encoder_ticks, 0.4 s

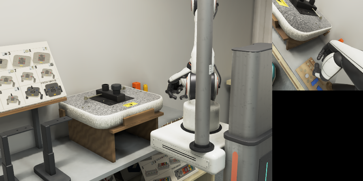R joints 53 19 117 35 53 -125, 446 -306 197, -4 -2 -100, 92 38 -5, 5, tips 25 47 155, 25 85 157, 9 62 106, -14 57 94, -30 56 85. Torso joints 542. Base. Camera -692 1026 748, 72 -64 -27, -67 -74 -3
2650,2266,3379,2449,2656,621,5,25,47,155,25,85,157,9,62,106,-14,57,94,-30,56,85,542,0,0,2048

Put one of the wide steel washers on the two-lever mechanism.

2682,2442,3325,2465,2717,334,5,24,47,155,26,85,156,9,62,106,-14,57,94,-30,56,85,542,0,0,2048
